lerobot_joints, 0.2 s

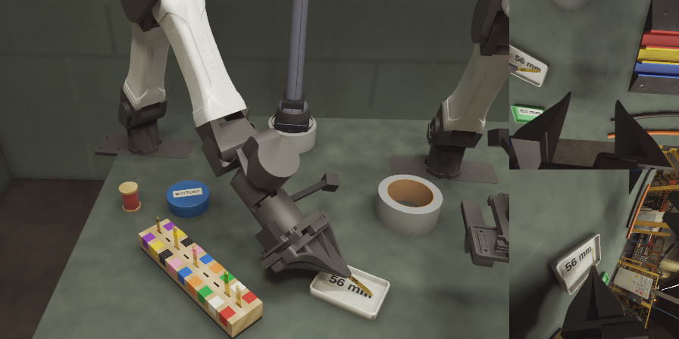R joints 44 25 117 -19 82 69, 391 104 40, 50 67 -55, 10 58 81, 0. L joints 1 26 74 81 88 -2, 399 294 116, -1 -3 -100, 5 100 -3, 75. Camera 906 45 583, -80 -11 -59, -14 99 0
{"right_j1.pos": 43.6, "right_j2.pos": 25.4, "right_j3.pos": 117.3, "right_j4.pos": -19.1, "right_j5.pos": 82.1, "right_j6.pos": 69.3, "right_grip.pos": 0, "left_j1.pos": 0.5, "left_j2.pos": 25.9, "left_j3.pos": 74.0, "left_j4.pos": 81.0, "left_j5.pos": 88.5, "left_j6.pos": -2.4, "left_grip.pos": 100}

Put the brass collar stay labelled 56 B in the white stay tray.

{"right_j1.pos": 43.6, "right_j2.pos": 25.7, "right_j3.pos": 117.3, "right_j4.pos": -19.1, "right_j5.pos": 81.9, "right_j6.pos": 69.3, "right_grip.pos": 29, "left_j1.pos": 0.5, "left_j2.pos": 25.9, "left_j3.pos": 74.0, "left_j4.pos": 81.0, "left_j5.pos": 88.5, "left_j6.pos": -2.4, "left_grip.pos": 100}
